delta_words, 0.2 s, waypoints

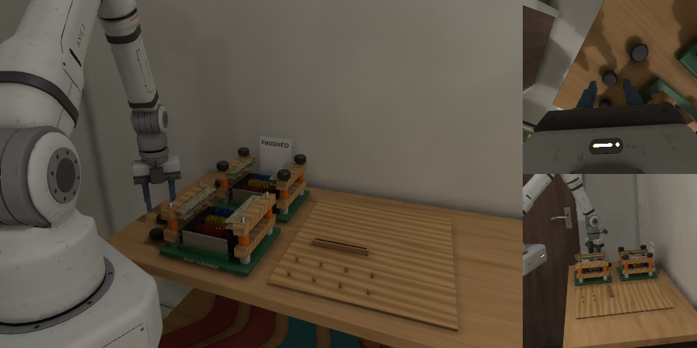R -266 439 884, 0 100 0, 96 0 28, 48. Camera 491, -1 38 93, 100 2 0

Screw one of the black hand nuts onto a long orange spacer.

R down 9 ccw 1
